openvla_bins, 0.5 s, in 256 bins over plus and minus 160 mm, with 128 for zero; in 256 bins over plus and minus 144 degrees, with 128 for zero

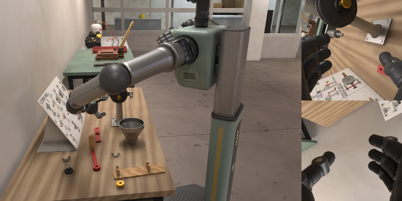R 67 -393 1811, -85 52 4, -6 -2 -100, 50, tips 0 -35 145, 23 33 146, 0 33 147, -23 33 147. L -257 20 1353, 29 -1 96, 27 96 -7, 73, tips 0 51 145, 23 -39 147, 0 -39 147, -23 -39 147. Base. Camera 696, 1 -93 -36

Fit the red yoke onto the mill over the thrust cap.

128 128 128 128 128 128 101 128 128 128 128 128 128 128 128 128 128 128 128 107 142 125 124 136 151 96 128 117 128 128 131 128 128 131 128 128 130 128 128 128 128
